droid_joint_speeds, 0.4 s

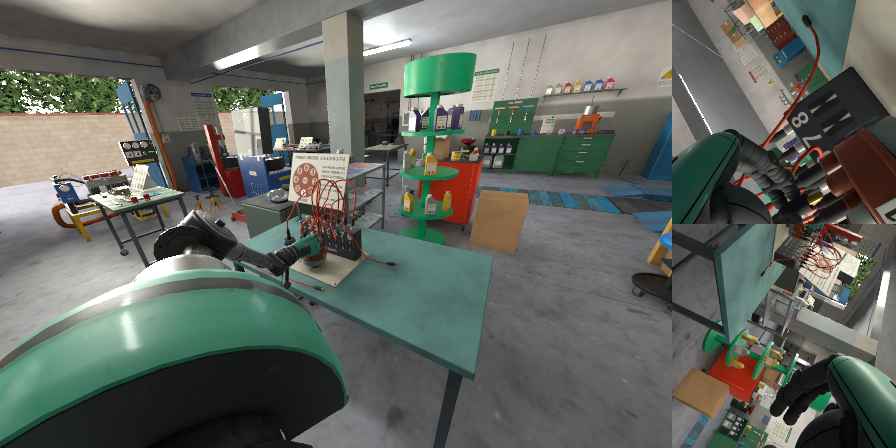R joints 41 106 -34 123 -17 28 34, 484 -274 1185, 93 15 -33, -18 98 -5, 24, tips 15 27 124, 23 66 126, 6 67 125, -10 40 66, -21 39 60. L joints 52 93 -102 61 -86 -46 115, 375 835 966, 47 88 -6, -88 47 -2, 9, tips 14 -34 124, 23 -58 125, 6 -59 125, -10 -43 56, -22 -42 51. Torso joints 297. Base. Head 60 22. Camera 80 81 1387, 43 80 -41, 86 -50 -6

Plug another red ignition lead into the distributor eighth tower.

[0.00, 0.00, 0.00, 0.00, 0.00, 0.00, 0.00, 0.75, 0.000, 0.000, 0.000, 0.000, 0.000, 0.000, 0.000, 0.000, 0.000, 0.000, 0.000, 0.000, 0.000, 0.000, 0.000, -0.03, -0.07, -0.03, -0.07, 0.04, -0.05, 0.04, 1.00, 0.000, 0.000, 0.000, 0.000, 0.000, 0.000, 0.000, 0.000, 0.000, 0.000, 0.000, 0.000, 0.000, 0.000, 0.000, 0.000, 0.000, 0.000, 0.000, 0.00, 0.00]
